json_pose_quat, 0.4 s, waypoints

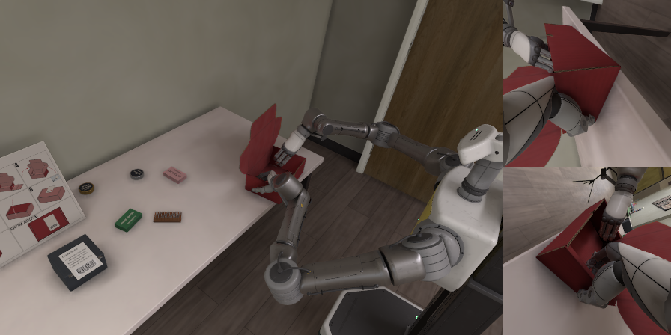R 725 -125 820, 43 -5 -90, -6 99 -9, 35, tips 15 28 133, 25 80 135, 6 79 135, -12 77 131. L 714 104 806, 74 23 -64, -21 97 10, 4, tips 17 -41 132, 24 -60 135, 6 -61 135, -12 -60 130. Base. Camera 182 1005 1748, 41 -66 -62, -81 -59 9
{"right": {"position": [0.725, -0.125, 0.820], "rotation": [0.221, -0.041, 0.974, -0.036], "gripper": 0.035, "thumb": [0.015, 0.028, 0.133], "index": [0.025, 0.080, 0.135], "middle": [0.006, 0.079, 0.135], "ring": [-0.012, 0.077, 0.131]}, "left": {"position": [0.714, 0.104, 0.806], "rotation": [0.416, -0.075, 0.901, 0.092], "gripper": 0.004, "thumb": [0.017, -0.041, 0.132], "index": [0.024, -0.060, 0.135], "middle": [0.006, -0.061, 0.135], "ring": [-0.012, -0.060, 0.130]}, "base": [0.000, 0.000, 0.000]}

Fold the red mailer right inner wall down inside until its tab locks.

{"right": {"position": [0.729, -0.130, 0.802], "rotation": [0.202, -0.037, 0.977, -0.055], "gripper": 0.028, "thumb": [0.014, 0.032, 0.133], "index": [0.024, 0.077, 0.135], "middle": [0.006, 0.076, 0.134], "ring": [-0.012, 0.075, 0.131]}, "left": {"position": [0.718, 0.105, 0.789], "rotation": [0.449, -0.077, 0.885, 0.099], "gripper": 0.000, "thumb": [0.021, -0.076, 0.112], "index": [0.021, -0.038, 0.124], "middle": [0.006, -0.048, 0.129], "ring": [-0.012, -0.056, 0.129]}}
